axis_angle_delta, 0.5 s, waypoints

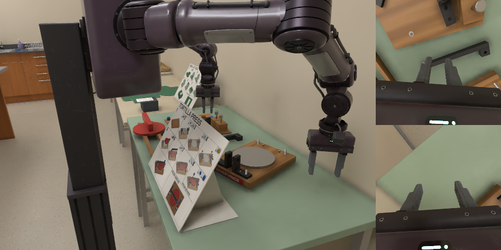R 545 -320 969, 0 0 -100, -84 54 0, 60. L 465 319 970, 0 0 -100, 91 -42 0, 25. Base. Camera -64 -831 1396, 32 87 -37, 93 -36 -2

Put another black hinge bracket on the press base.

right position: 0.0 -0.1 0.0; rotation: 0.94 -0.33 -0.06 0.2
left position: 0.0 -0.1 0.0; rotation: 0.95 -0.29 -0.12 0.2
base: 1.8 5.3 4.9
